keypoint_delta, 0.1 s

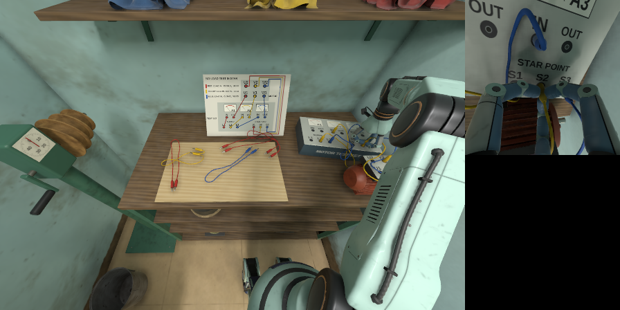R 598 527 463, 19 98 -8, 88 -20 -44, 7, tips 0 -12 132, 9 7 132, -9 6 131. Base. Camera 1521, 0 80 60, 100 0 0

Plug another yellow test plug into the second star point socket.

R502503500504499496496501500t500497500i503500500m497501500 B500500500
